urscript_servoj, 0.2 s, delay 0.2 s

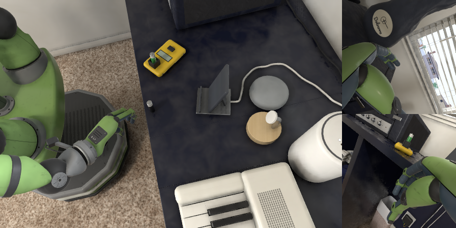R joints 29 -2 3 142 -94 -42 39, 463 -260 792, 31 34 -89, 73 51 45, 37, tips 14 15 146, 23 66 144, 6 67 144. L joints -19 -10 -3 119 -21 -10 102, 592 126 1196, 53 -85 8, -84 -51 18, 118, tips 15 27 141, 23 -110 144, 6 -110 144. Torso joints 226. Camera 619 -559 1446, -2 42 -91, 97 -20 -11
servoj([0.5111, -0.0322, 0.0524, 2.4863, -1.6353, -0.7245, 0.6801]) # right
rq_move(176) # right
set_thumb([0.014, 0.015, 0.146]) # right
set_index([0.023, 0.066, 0.144]) # right
set_middle([0.006, 0.067, 0.144]) # right
servoj([-0.3308, -0.1767, -0.0510, 2.0802, -0.3623, -0.1746, 1.7730]) # left
rq_move(0) # left
set_thumb([0.015, 0.027, 0.141]) # left
set_index([0.023, -0.110, 0.144]) # left
set_middle([0.006, -0.110, 0.144]) # left
set_torso([0.226])

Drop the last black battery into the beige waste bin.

servoj([0.4578, -0.3135, 0.1306, 2.4586, -1.5842, -0.5324, 1.0310]) # right
set_thumb([0.015, 0.015, 0.147]) # right
servoj([-0.3279, -0.1770, -0.0482, 2.0805, -0.3592, -0.1747, 1.7706]) # left
